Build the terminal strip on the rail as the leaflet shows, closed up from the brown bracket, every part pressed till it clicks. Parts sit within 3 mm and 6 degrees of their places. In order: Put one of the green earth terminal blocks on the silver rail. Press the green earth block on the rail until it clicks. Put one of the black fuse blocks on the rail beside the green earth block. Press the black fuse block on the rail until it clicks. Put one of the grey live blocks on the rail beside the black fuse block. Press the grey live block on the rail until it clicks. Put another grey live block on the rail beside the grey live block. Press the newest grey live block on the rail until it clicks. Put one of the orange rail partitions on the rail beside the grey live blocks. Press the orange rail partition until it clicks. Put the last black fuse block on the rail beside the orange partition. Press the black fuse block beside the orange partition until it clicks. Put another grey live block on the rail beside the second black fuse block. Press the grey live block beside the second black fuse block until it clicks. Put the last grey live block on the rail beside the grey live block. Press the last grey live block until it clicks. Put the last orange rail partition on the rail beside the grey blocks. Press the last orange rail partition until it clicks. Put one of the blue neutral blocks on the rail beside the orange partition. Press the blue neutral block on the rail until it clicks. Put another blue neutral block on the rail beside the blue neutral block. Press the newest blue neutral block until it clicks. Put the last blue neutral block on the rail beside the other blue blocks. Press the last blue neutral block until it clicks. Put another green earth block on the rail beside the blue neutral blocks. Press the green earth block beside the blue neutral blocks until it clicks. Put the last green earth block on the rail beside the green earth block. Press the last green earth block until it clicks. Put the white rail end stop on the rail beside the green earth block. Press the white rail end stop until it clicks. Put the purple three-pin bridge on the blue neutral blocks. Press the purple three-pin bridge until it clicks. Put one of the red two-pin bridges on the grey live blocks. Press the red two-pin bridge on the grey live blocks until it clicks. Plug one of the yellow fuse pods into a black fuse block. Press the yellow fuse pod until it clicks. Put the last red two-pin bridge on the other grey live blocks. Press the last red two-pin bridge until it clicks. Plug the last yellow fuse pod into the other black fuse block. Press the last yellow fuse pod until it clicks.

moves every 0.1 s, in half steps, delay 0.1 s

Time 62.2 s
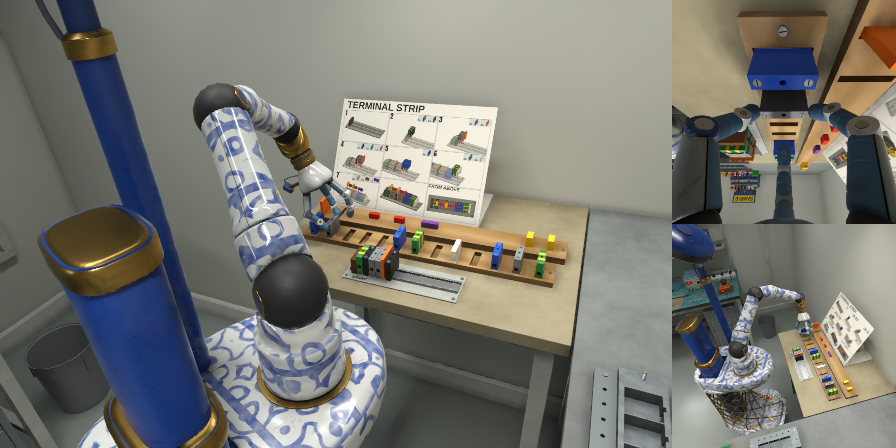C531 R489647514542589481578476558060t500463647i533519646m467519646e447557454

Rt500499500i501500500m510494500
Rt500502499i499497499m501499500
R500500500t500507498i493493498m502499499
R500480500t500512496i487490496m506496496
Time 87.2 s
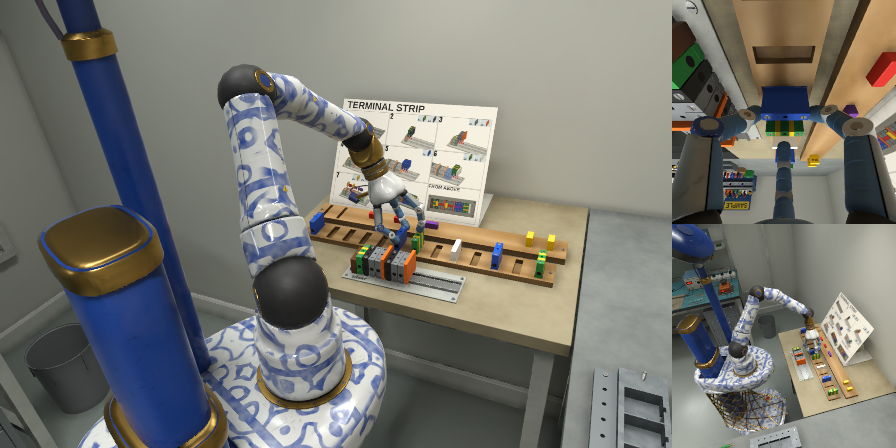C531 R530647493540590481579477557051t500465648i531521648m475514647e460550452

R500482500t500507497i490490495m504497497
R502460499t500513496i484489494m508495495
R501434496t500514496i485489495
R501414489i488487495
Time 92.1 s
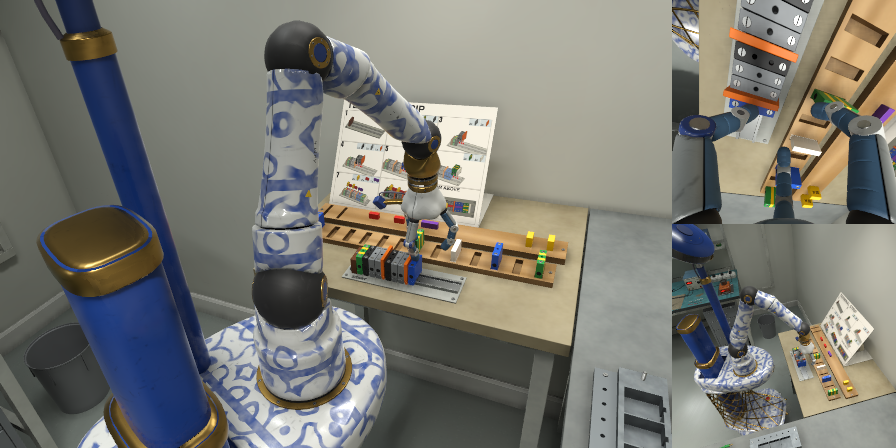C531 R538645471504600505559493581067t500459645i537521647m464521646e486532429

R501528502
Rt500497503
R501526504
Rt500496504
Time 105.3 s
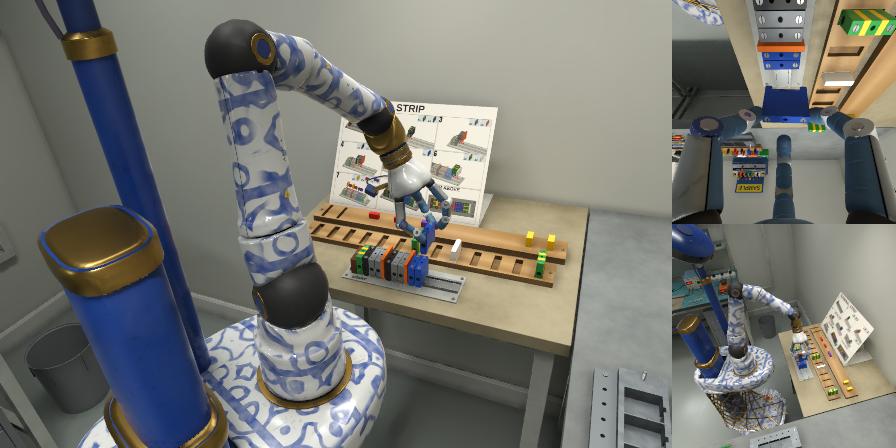C531 R541628459541589481578476557042t500466647i530521647m484509642e467529421

R505578496e491532563
R502556499e494526545
R500528500e498512521
Re502502506
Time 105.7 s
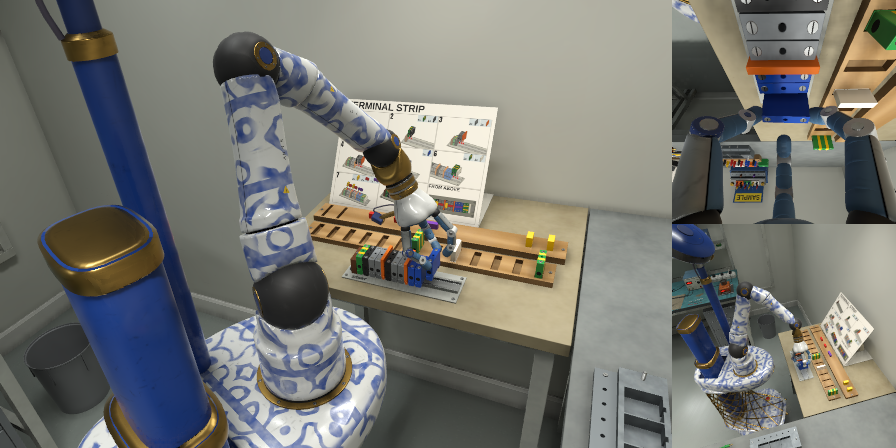C531 R542642458542589480578476557042t500466647i530521647m484509642e466535433

hold
hold
R494506502499498502500
R488514503499496504500
R490514503499496504500i490482495
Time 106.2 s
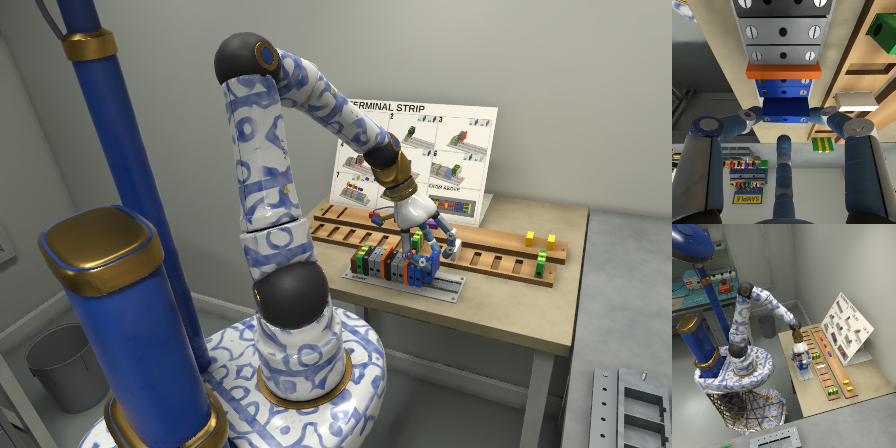C531 R542643458541589480578477558042t500466647i530521647m484509642e466535434

R494512502
R498512501
R498512501
hold
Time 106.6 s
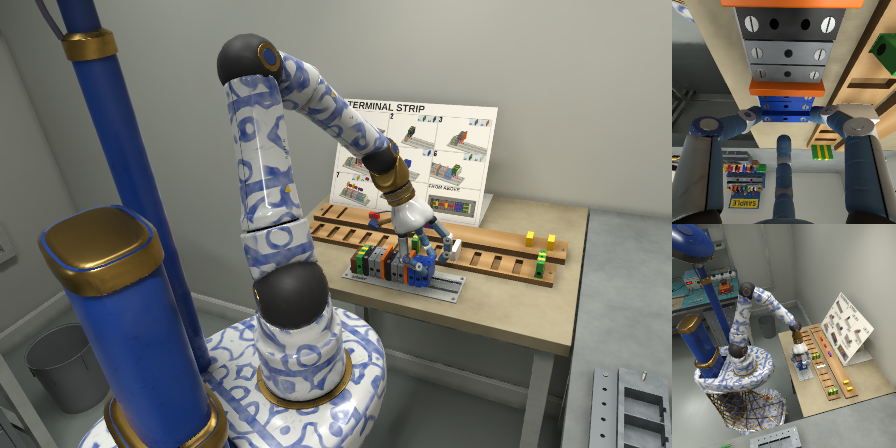C531 R540646459540590481577478559043t500466647i531520647m484509642e466536435

hold
hold
Rt500510497i490490497
R500498500t500503499i497495499
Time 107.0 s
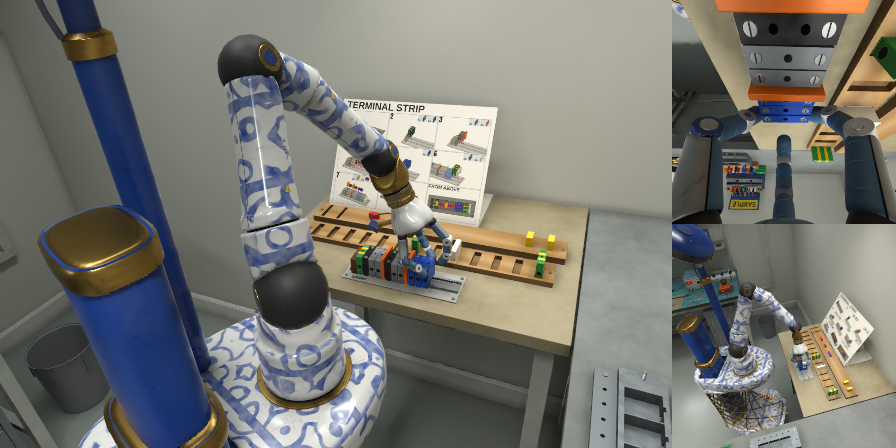C531 R540647459540590481577478559043t500466647i530521647m484509642e466536436

Rt500499500i501500500
R500498500t500499500i502500500m499501500
Rt500498500i502500500m498501500
R500498500501498502500t500498500i502500500m497502500
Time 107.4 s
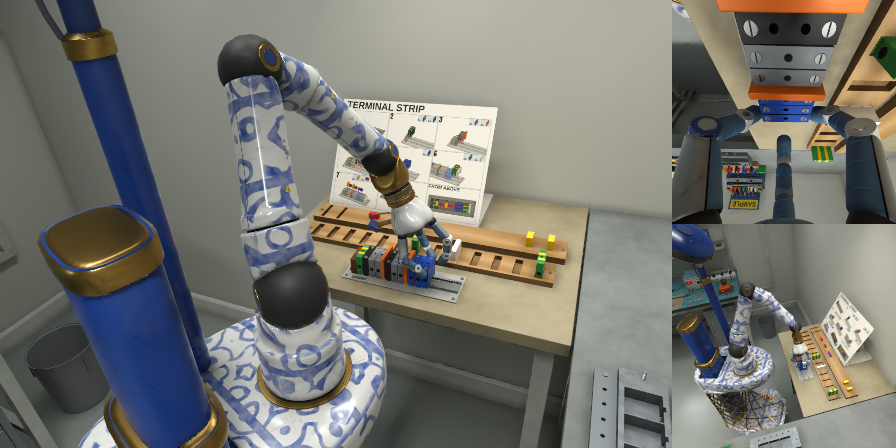C531 R540647459540590481577478559046t500464647i532522647m484509642e466536436

R501490502504492507500t500494500i505501500m492505502
R501482504508486514500t500493500i507502500m484509504
R505476511511482524500t500495500i505501500m484509504
R510476522512478528500t500499500i501499500m488507502
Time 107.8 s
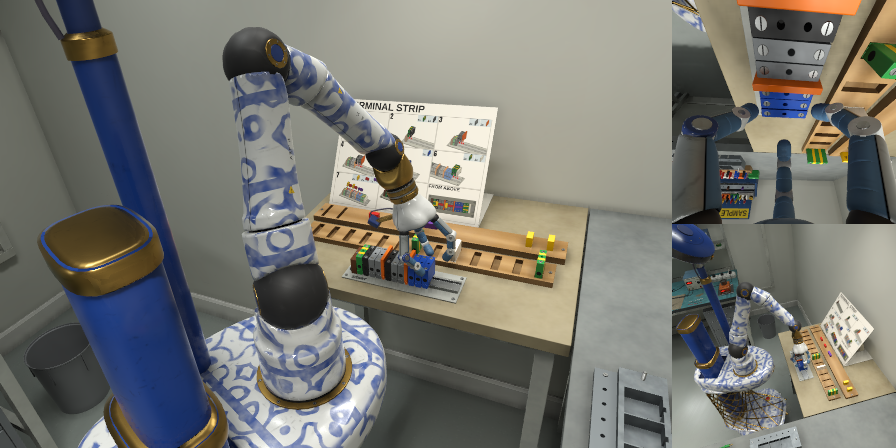C531 R540644460532594488574483565065t500457647i538523647m471517646e473532428

R518484532515476529500m493504501
R521494538515476529500
R517504530515476529500
R510512522514476527500
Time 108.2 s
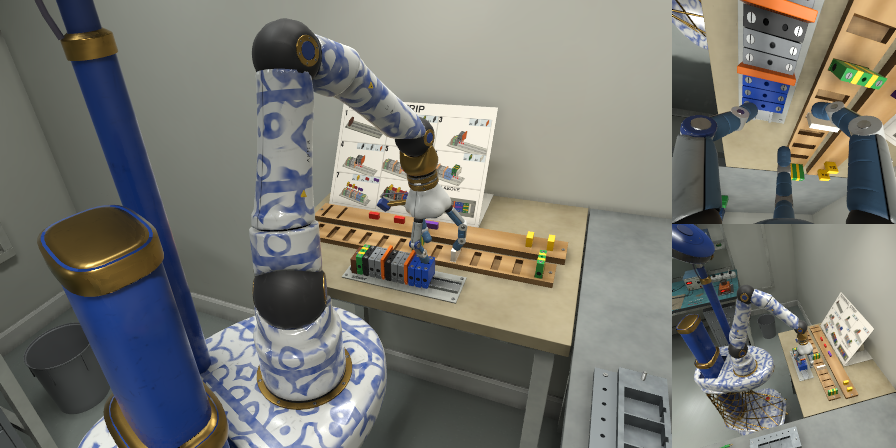C531 R543642466515599500565490575068t500458647i537522647m464521647e482531426

R505520511511486518500
R503528503
R500528500
R500532500t500498501
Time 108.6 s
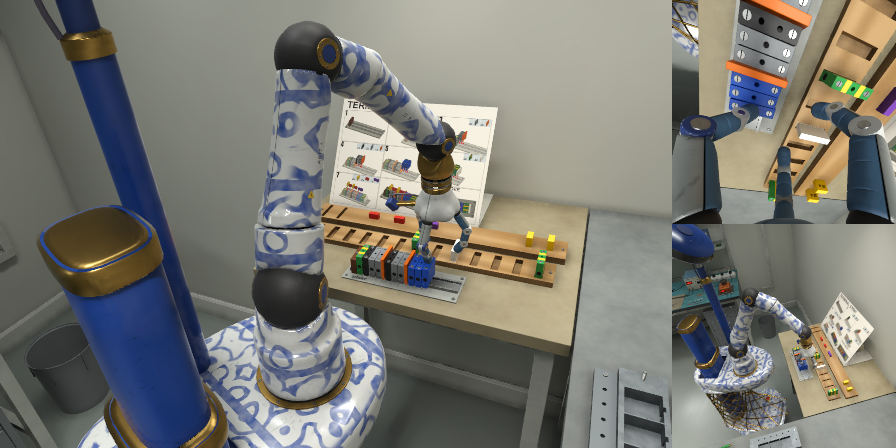C531 R544645468504600506560492580067t500460645i537522647m464521647e489533428

Rt500497502
hold
Rt500496503
Rt500495503
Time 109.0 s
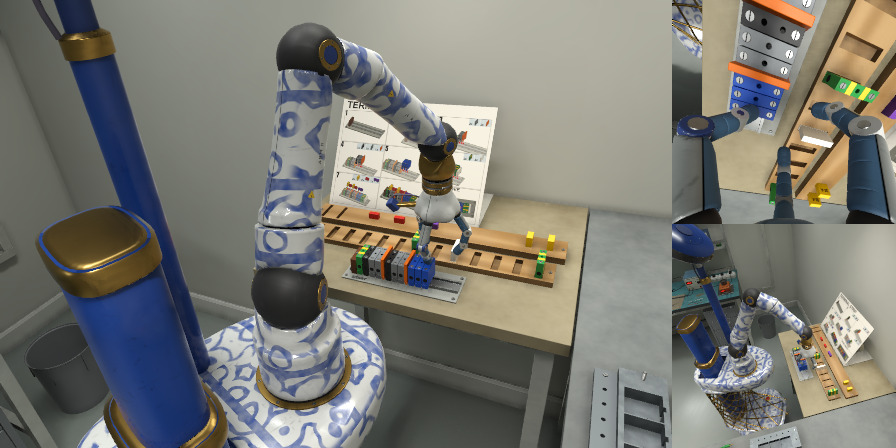C531 R544645468503600504560495580067t500460644i537522647m464521647e490534429

R501520504505500495500t500492504i502501500m497502500
R499490504502508485500t500485504i506503500m493504500
R495460512497516476500t500484503
R486452539493522469500e438494503
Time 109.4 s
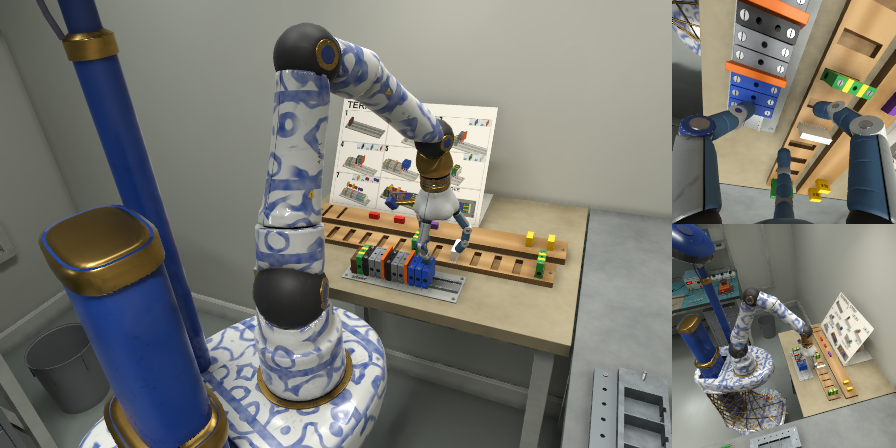C531 R544644469508600502562493578079t500451648i540524647m460523647e488533429

R482468570491524467500t500501499e435516543
R484496588489526468500t500505499e436538575
R484512582487526470500t500505499e437554587
R485522556487524470500
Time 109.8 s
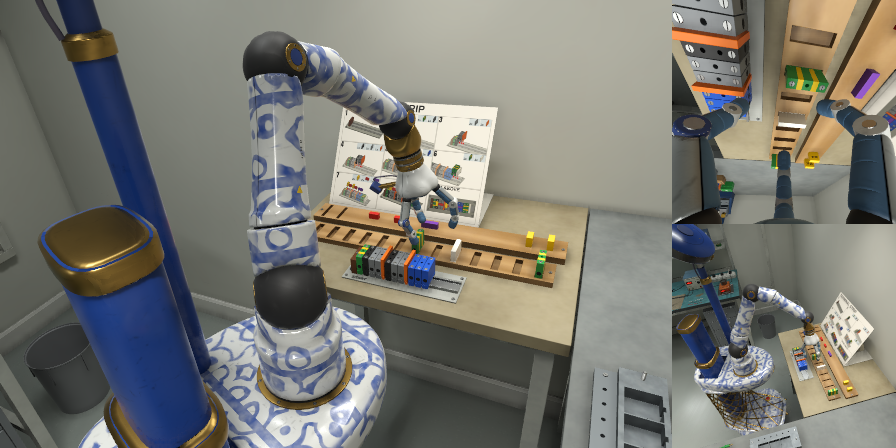C531 R541639485531595489574483565084t500449647i543525647m457525647e472539441

R490528530490522472500
R495518510495514483500
R501506502498506492500
hold
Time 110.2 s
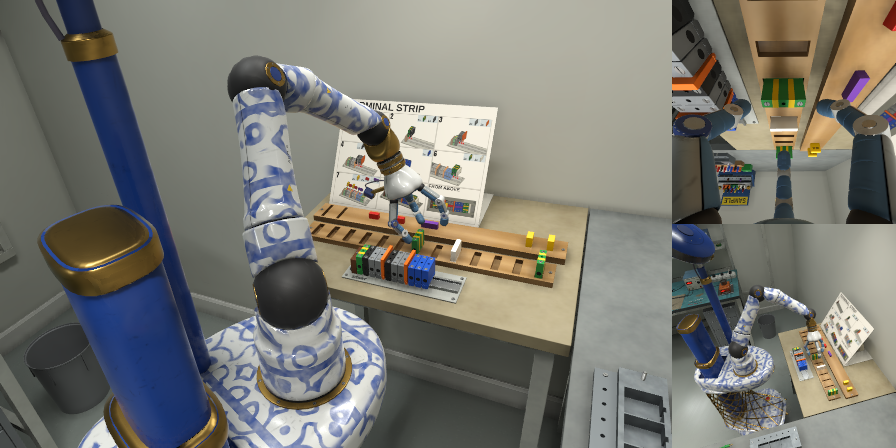C531 R539642489541589481578476557083t500450647i543525647m457525647e465547449

hold
R499516498t500503500i498499500m502499500
R499528498t500508500i493496500m507496500
R500524500498500499500t500512500i490494500m510494500
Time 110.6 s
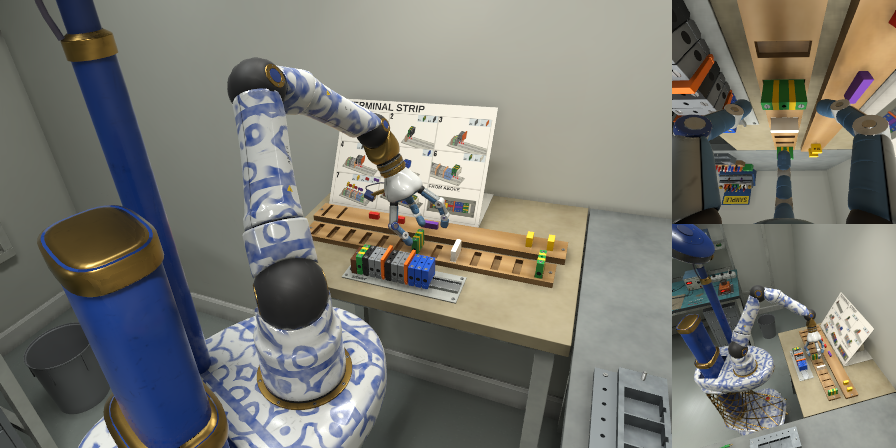C531 R540645489542589481578476557081t500451647i542524647m458524647e465548450

R500514500t500512500i490494500m510494500
R498508501t500513500i489494500m510494500
Rt500513500i489493500m511494500
R500500500t500500499i500499499m511494500
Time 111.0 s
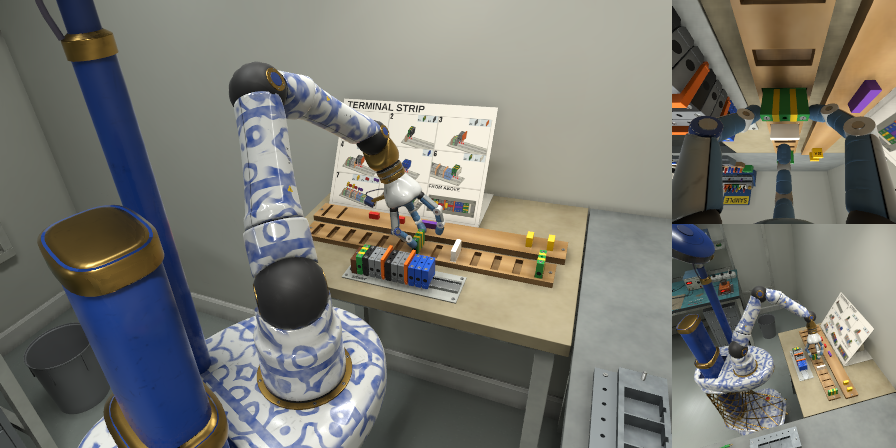C531 R539647489542588480578476557056t500465648i532520648m470517647e465550452

R502496499t500504498i496495498m502499499
R502482499t500508497i490491496m504498498
R500462500t500514496i484489495m507496496
R499436496t500515496i483488494m509495496
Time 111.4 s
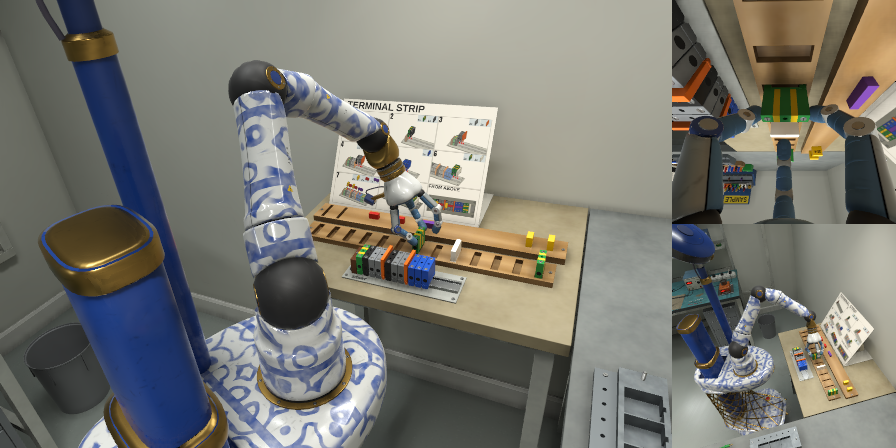C531 R539645489542588480578476558050t500465647i531520647m477514645e465549451

R501418487i485487494
R504412472500500500500t500513496i488484494
R508416456i489483495m501499500
R513432436500500500500
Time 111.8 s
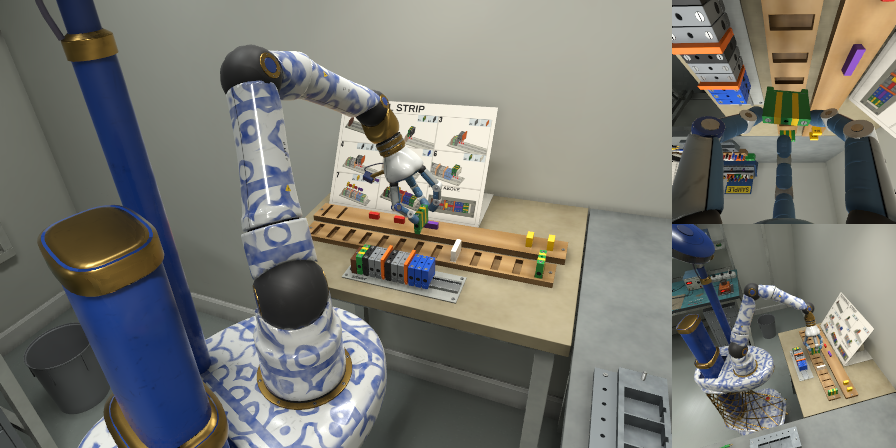C531 R540628484542589480578476558042t500467647i527523646m485509642e465541443

R515452421i490482495
R518476412e511462428
R518498410e513470436
R515534423e509484466
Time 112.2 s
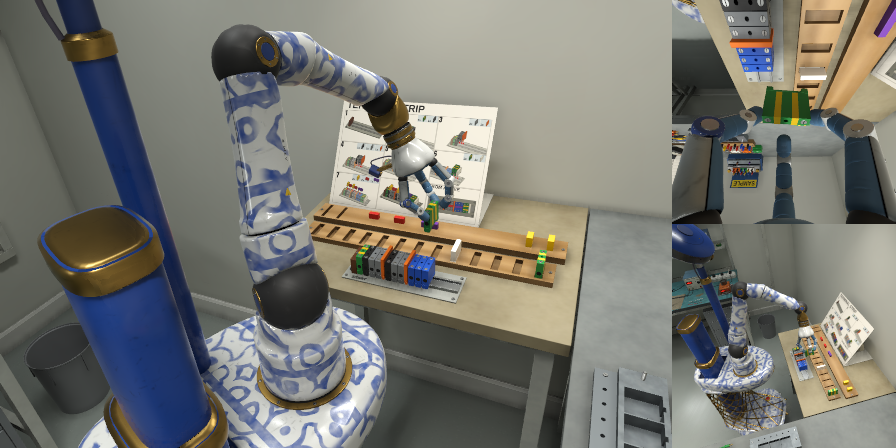C531 R543620467542589481578476558042t500467647i528522647m485509642e467531426

R513566442i490481495e504500505
R507584467501500502500e498516538
R503584482501500502500e498524552
R502566491
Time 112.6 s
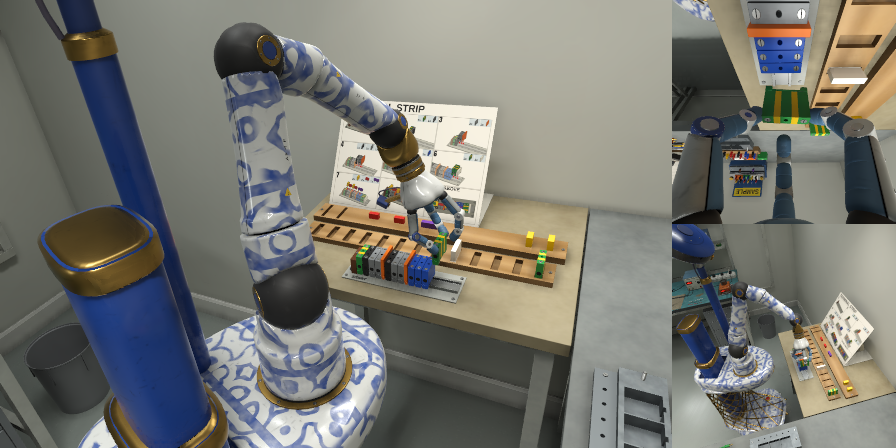C531 R546634457541589481578476558042t500467647i529521647m485509642e468531426

R501546496
R499522498
hold
hold
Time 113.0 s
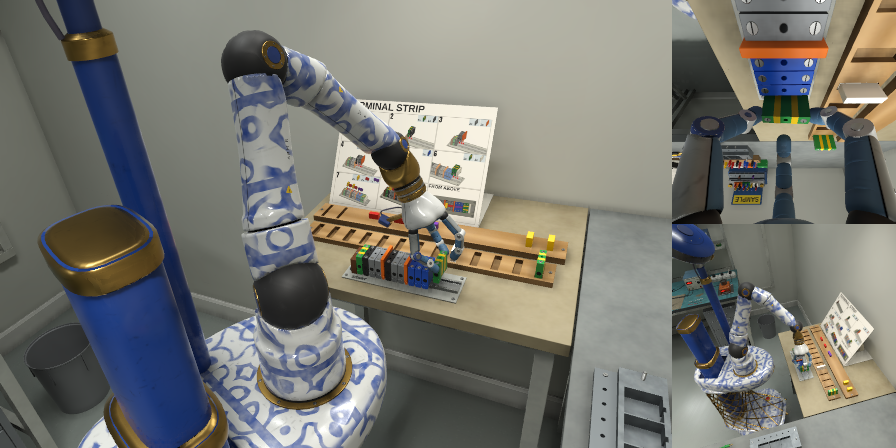C531 R546642456541589481578476558042t500466647i529521647m485509642e469535433

R500500500
R498502501
R494508502499498502500
R490514503499494502500i490482494
R492514502499494502500
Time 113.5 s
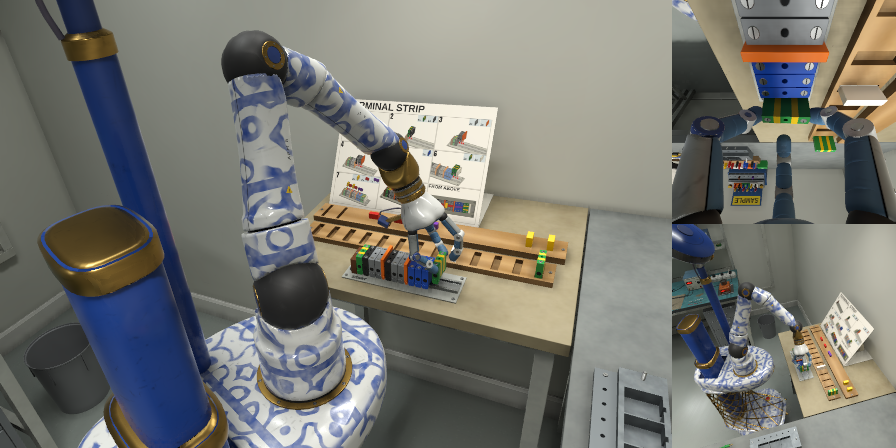C531 R545643456541589481578477558042t500466647i529521647m485509642e469535434

R494512502499496502500
R496512501
R498512501
R500508500
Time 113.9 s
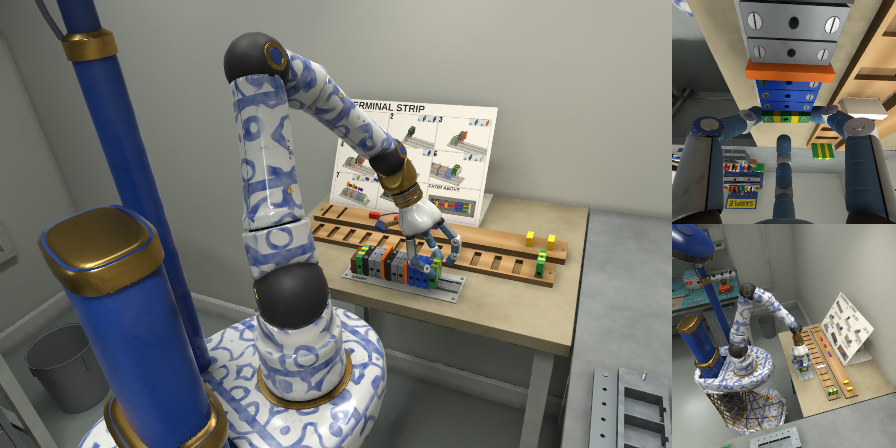C531 R544646457540590481576479561043t500467647i531520647m485509642e469536435

R500504500
hold
hold
R500498500t500507498i493492498
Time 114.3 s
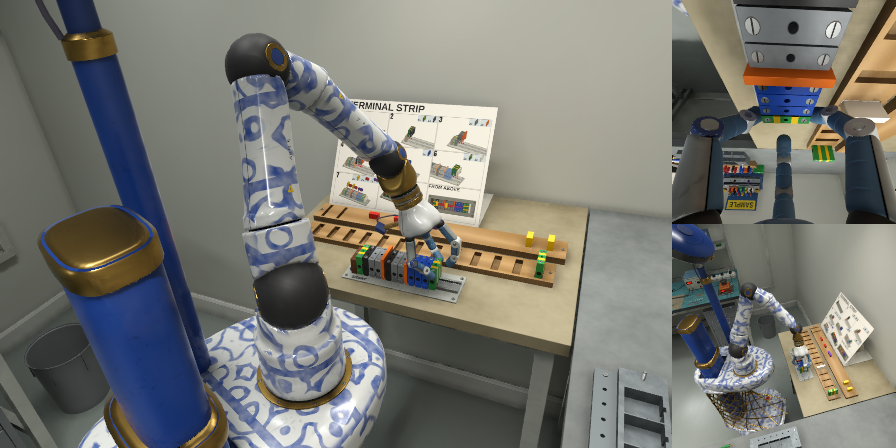C531 R544647457540590481577479561042t500467647i530521647m485509642e469536436

Rt500500501i499500500
R500498500t500499500i501500500m499501500
Rt500499500i502500500m498501500
Rt500498499i502500500m497502500
R500498500t500498500i503501500
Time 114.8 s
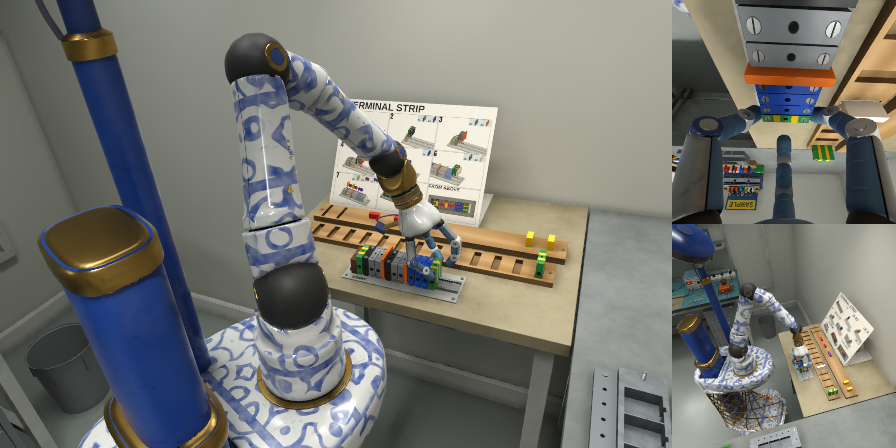C531 R544647457540590481577479561046t500464647i532523647m483509642e469536436

R500490500504494507500t500492500i508502500m486508503
R501482504508488514500t500493500m484509504
R505476511510482522500t500496500i504500500m485509503
R510476522512478528500i500498500m491505502
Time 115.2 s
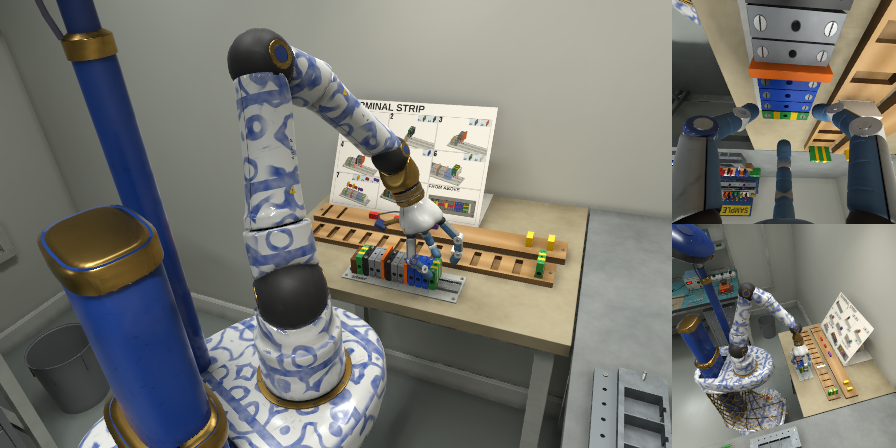C531 R544645458535593487574481564065t500457647i539524647m471517646e475532429

R518484532515476529500i498497500
R521494538515476529500
R516502533515476529500m498501500
R510510522515478529500
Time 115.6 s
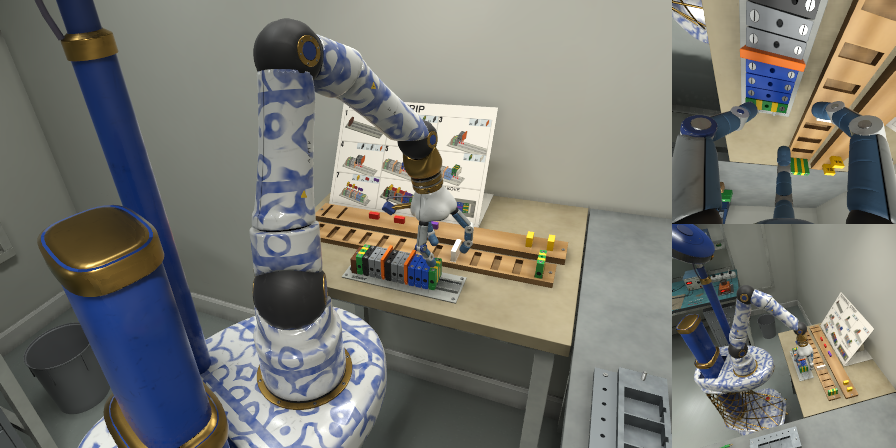C531 R547642465516599500565490575068t500457647i537521647m465520647e486532426

R505520511509486518500
R501528504
R498528501
R500530500502500499500
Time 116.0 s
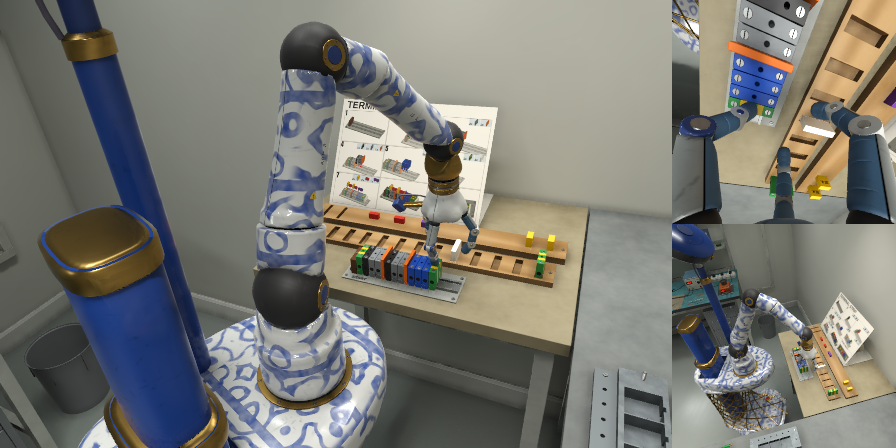C531 R547645467505600505559493580068t500459646i537521647m463521647e491533428

R501530502
hold
R501526504t500497503
Rt500496503
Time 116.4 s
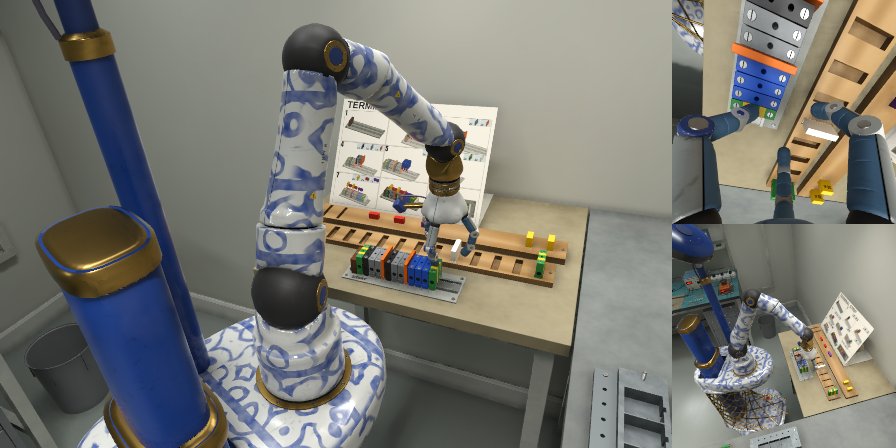C531 R547645466503600503559495580067t500460645i537521647m463521647e492534429

R501520504t500492503i502501500m498502500
R505496503t500486503i506504500m494504500
R513470501506502492500t500485503
R540470493502508485500t500487502
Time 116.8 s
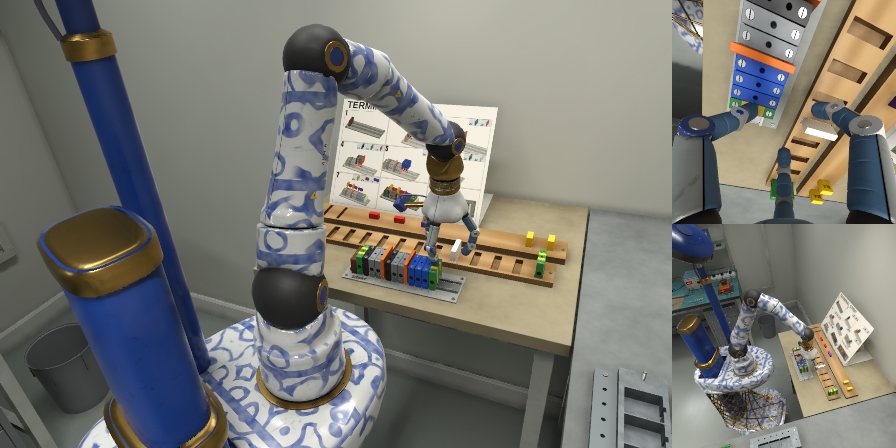C531 R548645467503600504559495580073t500456647i539522647m461523647e492534429

R568484489496514480500t500500499
R588500487492518479500t500504499
R592504486492520479500t500505499m499500500e515526546
R590504487491518477500e514530550
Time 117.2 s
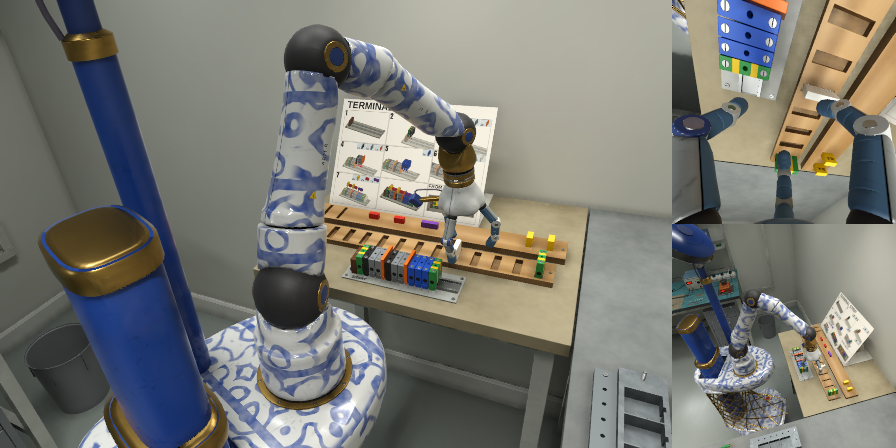C531 R561641465515599501565490575085t500448647i543525647m458525647e493535430

R590504489491518477500e518534547
R590504487491518477500e521538546
R590504487491518477500
R586504488490518480500
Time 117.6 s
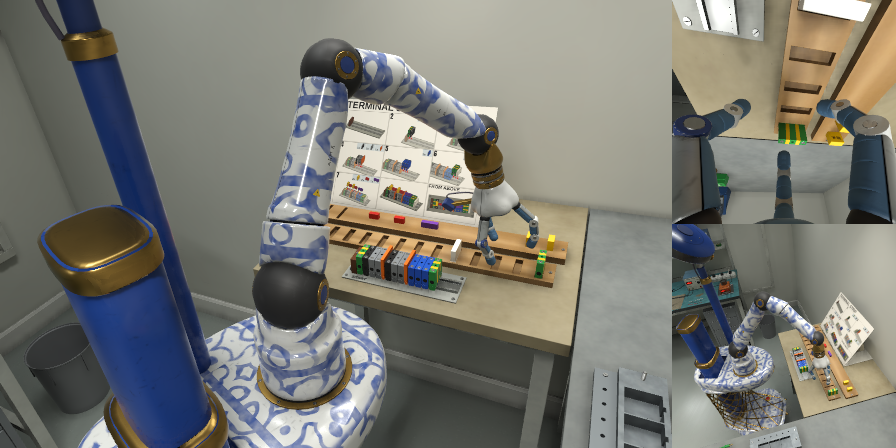C531 R580642462528596492573484567084t500449647i543525647m457525647e497542440

R580504489491516482500
R564502490493512483500
R544502494496508487500
R522500496
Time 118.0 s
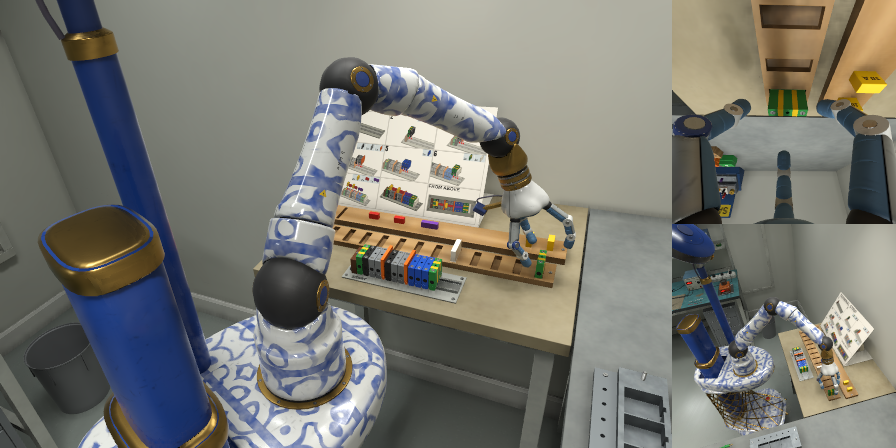C531 R597642459539590482578478559084t500450647i543525647m457525647e503551448

hold
R500500500
hold
R500504500t500502500i498498500m502499500
